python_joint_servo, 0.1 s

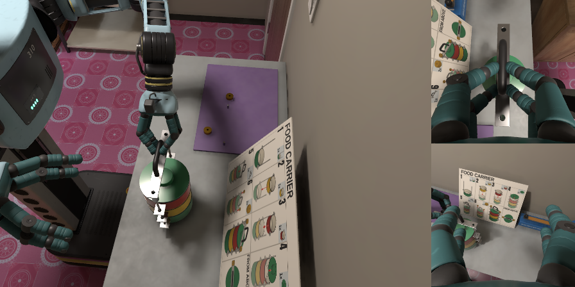R joints 7 64 59 140 -90 97 -75, 371 -345 453, 87 17 -46, 25 -96 12, 112, tips 19 -66 131, 19 66 131, -19 66 131, -19 -66 131. L joints 95 18 -83 93 -75 61 -106, 448 -126 279, 2 -61 -79, -100 -1 -2, 5, tips 19 9 130, 19 -12 130, -19 -11 130, -19 10 130. Torso joints 690. Base. Camera 616 -524 916, -5 55 -83, 100 10 0
right.servo_j([0.129, 1.108, 1.023, 2.449, -1.576, 1.693, -1.301])
right.gripper.move(0.112)
right.move_thumb(0.019, -0.066, 0.131)
right.move_index(0.019, 0.066, 0.131)
right.move_middle(-0.019, 0.066, 0.131)
right.move_ring(-0.019, -0.066, 0.131)
left.servo_j([1.664, 0.315, -1.449, 1.617, -1.318, 1.071, -1.856])
left.gripper.move(0.005)
left.move_thumb(0.019, 0.009, 0.130)
left.move_index(0.019, -0.012, 0.130)
left.move_middle(-0.019, -0.011, 0.130)
left.move_ring(-0.019, 0.010, 0.130)
torso.move(0.690)
base.move(0.000, 0.000, 0.000)

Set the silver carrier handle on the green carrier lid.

left.servo_j([1.649, 0.323, -1.461, 1.636, -1.340, 1.045, -1.852])
left.gripper.move(0.000)
left.move_thumb(0.019, -0.016, 0.115)
left.move_index(0.019, 0.026, 0.102)
left.move_middle(-0.019, 0.026, 0.103)
left.move_ring(-0.019, -0.027, 0.102)
